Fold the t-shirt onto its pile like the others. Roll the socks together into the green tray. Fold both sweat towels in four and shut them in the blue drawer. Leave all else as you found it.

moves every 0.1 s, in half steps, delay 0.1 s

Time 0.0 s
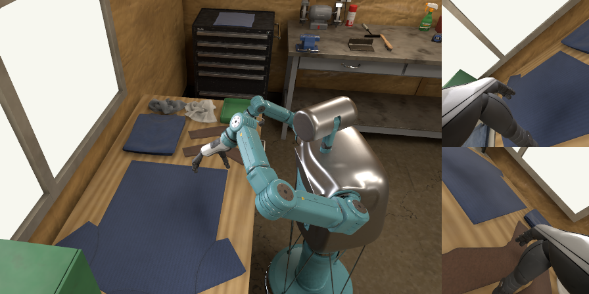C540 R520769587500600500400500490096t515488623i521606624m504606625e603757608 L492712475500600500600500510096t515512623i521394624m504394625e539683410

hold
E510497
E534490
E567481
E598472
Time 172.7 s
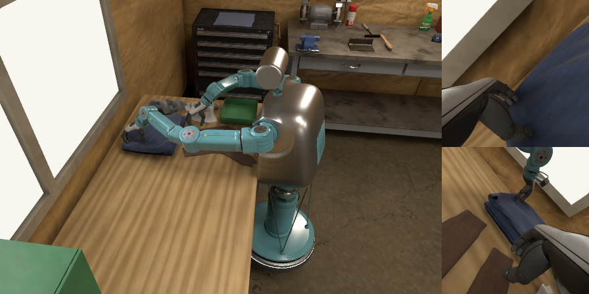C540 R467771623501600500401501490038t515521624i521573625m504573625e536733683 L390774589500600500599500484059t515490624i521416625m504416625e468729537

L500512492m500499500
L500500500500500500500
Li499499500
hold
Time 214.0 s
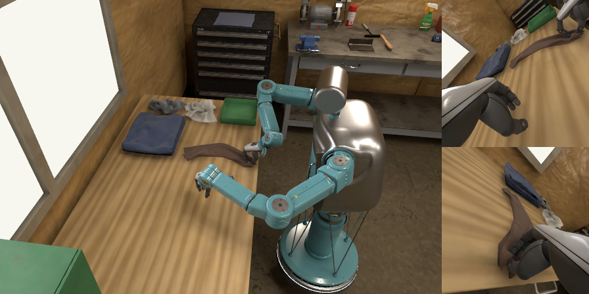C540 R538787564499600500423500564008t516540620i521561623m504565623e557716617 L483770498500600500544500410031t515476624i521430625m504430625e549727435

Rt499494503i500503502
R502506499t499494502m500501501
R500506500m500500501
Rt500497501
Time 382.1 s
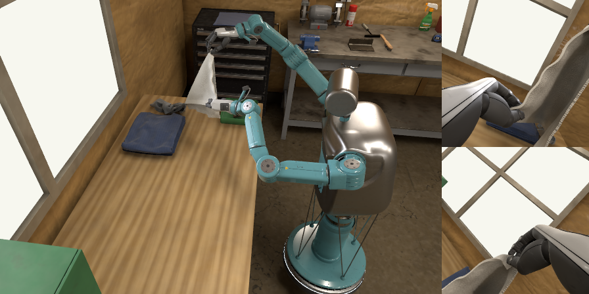C540 R491657604444583493418444490000t518543622i522559625m505556623e590676630 L492711585468539586595509531000t516460624i522445625m505444625e547728488

R531496491501496497500 L525474455480504505500e493470460
R532498489499496496500m500490496 L523474456480504505500e495468460
R532498489499494496500 L523474456480504505500e496468463
R532500489 L524474458480504505500
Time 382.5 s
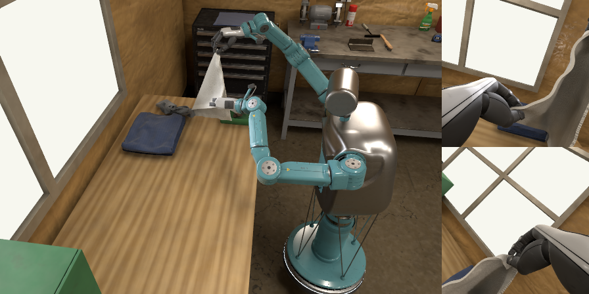C540 R497656602446584492417445487000t518543622i522559625m505556623e593676634 L497706576469550581595516527000t516460624i522445625m505444625e545722480

R531502487501496497500i498474488 L524474458480506505500
R531504487503496497500 L526472457479506505500
R531504487501494496500t503532482 L526472457479504505500
R531504487501494496500 L526474457479504505500
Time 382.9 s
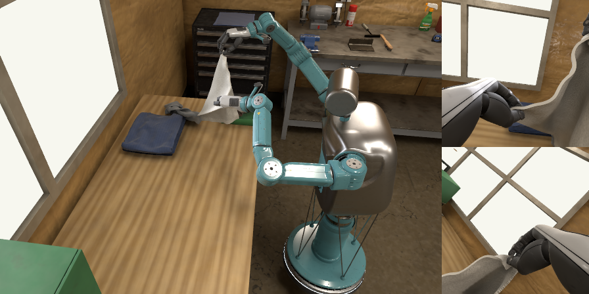C540 R504657599448585491417447484000t517543622i521558625m505555624e596676637 L502701566469560574595523520000t516460624i522445625m505444625e545717473

R533506486501496496500t503533481i499474487m500490495 L526476457480504505500
R535510484501496497500e520498516 L527478457479504505500
R535512484501496497500i499473487 L527478457479506505500
R535514484501494496500 L528476459479506505500e508468468
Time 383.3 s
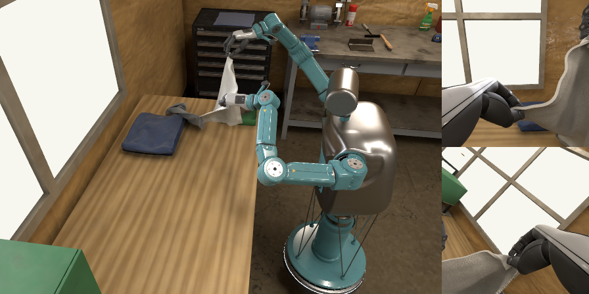C540 R511658596450586490416449481000t517543623i520559626m504554624e599676640 L507696557469569565594530514000t517460624i522445625m505444625e546711467

R534518482501494496500 L527478457477504506500e509466471
R536522481501494496500 L530480458477504506500e510468473
R536522481 L530482458479504505500e510474473
R535522479501496496500 L528484459479504505500e512472473
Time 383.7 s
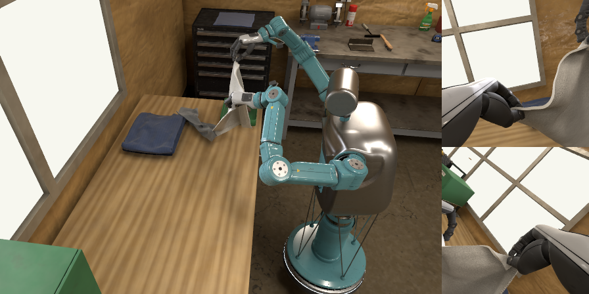C540 R518662592452587489416451478000t517543623i520558626m504554624e602677643 L513692548468577554593536505000t517460624i522445625m505444625e547704461

R533524480501494496500 L529486461477506506500e512472475
R535528479501494496500 L529486461477506506500e511478477
R535532479501496496500 L529488461477504506500e511480477
R535532478501496496500 L529488462479504505500
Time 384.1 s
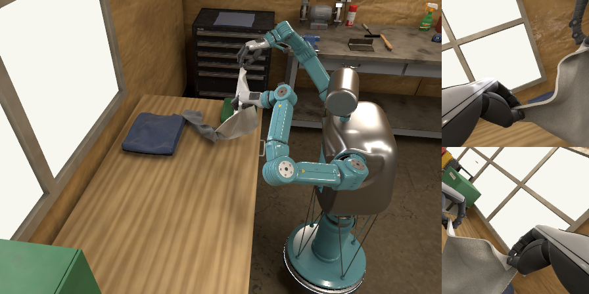C540 R526667588455588487415453475000t517543623i520558626m504554624e605679647 L520689539466584543592540496000t517460624i522445625m505444625e550699456

R535532478501494496500 L530490464479504505500
R533532478 L528492465476504504500
R532534476501494497500 L528490465477504506500e519470476
R532536476501494496500 L529490467479504505500e525464468
